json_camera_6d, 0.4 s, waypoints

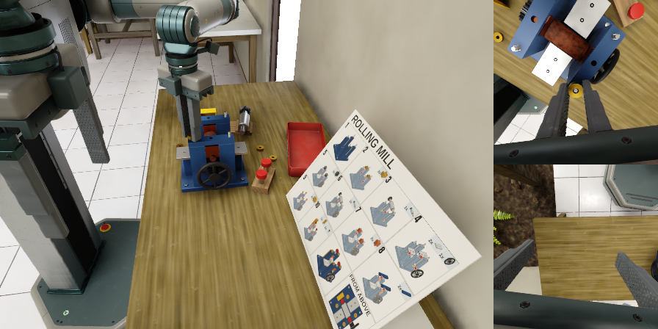R -219 29 425, 0 78 62, 2 -62 78, 128. L -138 -78 812, 0 79 62, 80 37 -48, 22. Base. Camera 1424, 0 -79 -62
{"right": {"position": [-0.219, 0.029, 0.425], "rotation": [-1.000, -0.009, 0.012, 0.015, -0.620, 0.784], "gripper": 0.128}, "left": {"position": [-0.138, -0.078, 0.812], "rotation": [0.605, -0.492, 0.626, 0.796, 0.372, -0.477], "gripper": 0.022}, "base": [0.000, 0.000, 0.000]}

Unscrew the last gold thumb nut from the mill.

{"right": {"position": [-0.219, 0.030, 0.425], "rotation": [-1.000, -0.010, 0.012, 0.015, -0.621, 0.784], "gripper": 0.128}, "left": {"position": [-0.137, -0.078, 0.812], "rotation": [-0.402, -0.565, 0.720, 0.916, -0.251, 0.314], "gripper": 0.016}, "base": [0.000, 0.000, 0.000]}
